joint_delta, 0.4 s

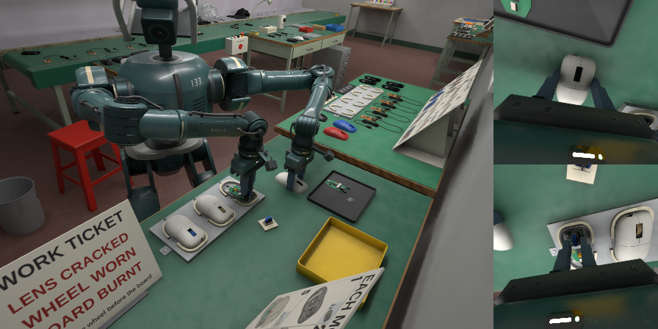R joints 103 -8 -101 86 104 -79 67, 361 127 52, 0 0 -100, 41 -91 0, 18. L joints 108 75 -116 125 -91 80 -107, 357 313 15, 0 0 -100, 41 -91 0, 58. Torso joints 257. Base. Camera 931 -212 601, -71 41 -57, 46 89 7

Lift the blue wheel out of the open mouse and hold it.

R495499496499495504500500 L500500500500500500500484 B500500500
